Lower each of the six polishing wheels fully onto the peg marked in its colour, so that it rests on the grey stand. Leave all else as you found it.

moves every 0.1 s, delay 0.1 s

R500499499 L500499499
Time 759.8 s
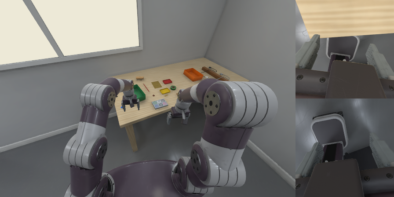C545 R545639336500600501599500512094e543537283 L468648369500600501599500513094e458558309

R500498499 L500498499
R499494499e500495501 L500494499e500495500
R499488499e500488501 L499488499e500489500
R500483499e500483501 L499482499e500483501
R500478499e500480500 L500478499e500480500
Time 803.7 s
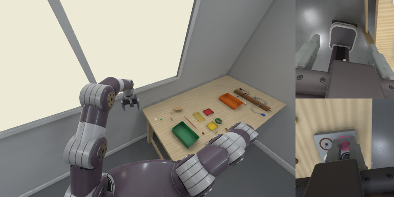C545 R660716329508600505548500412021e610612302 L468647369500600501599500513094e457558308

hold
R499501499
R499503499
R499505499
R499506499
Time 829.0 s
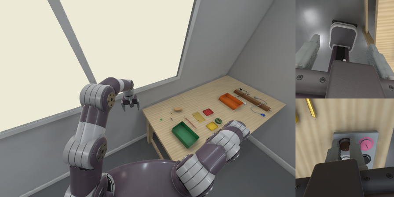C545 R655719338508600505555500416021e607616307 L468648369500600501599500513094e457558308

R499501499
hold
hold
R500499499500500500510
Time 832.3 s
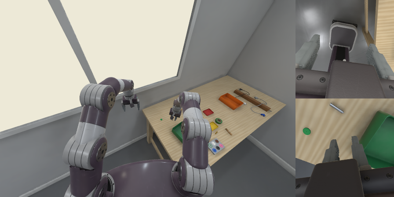C545 R558703385501600504593501464028e553592337 L468648369500600501599500513094e458558308

R452505522499492500500
R456511519499492500500
R466520514499491501500
R479526508499491501500
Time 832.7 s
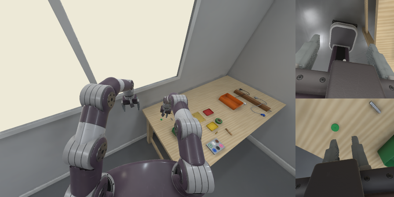C545 R539706394501600502597500475028e541600341 L468648369500600501599500513094e458558308

R490524503499491501500
R496517500499492500500
R499508499500495500500
hold
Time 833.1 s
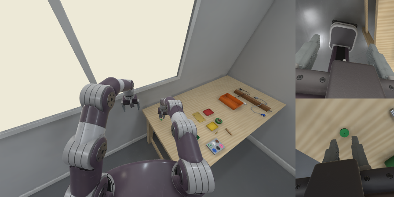C545 R535715395500600500599500487028e538612342 L468648369500600501599500513094e458558308

hold
hold
R499507500
R499515500
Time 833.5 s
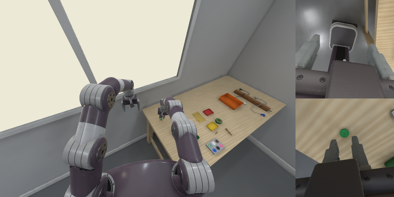C545 R535715396500600500599500488028e538613342 L468648369500600501599500513094e458558308

R500518500
R500516500
R500513499
R499508499
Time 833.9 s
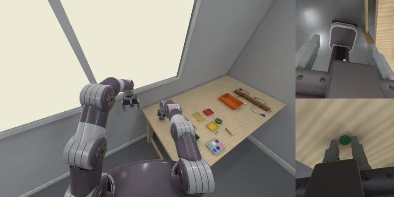C545 R535723396500600500599500488028e538621342 L468648369500600501599500513094e458558308

R499503499
hold
R500500498
hold
R500500498500500500497
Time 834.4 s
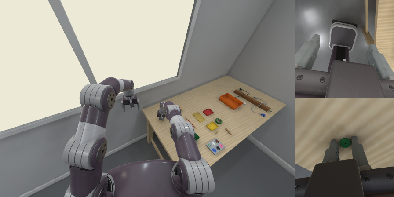C545 R535725396500600500599500488028e538624342 L468648369500600501599500513094e458558308

hold
R500500498500500500497
hold
R500500499500500500497
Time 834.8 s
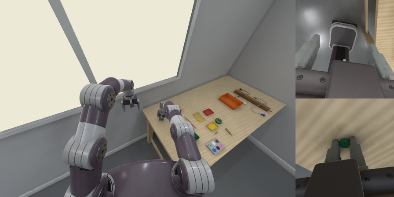C545 R535725396500600501599500488022e538623342 L468648369500600501599500513094e458558308

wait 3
R500490498500500500495
R501478498
R506464495500500500504
R513457490
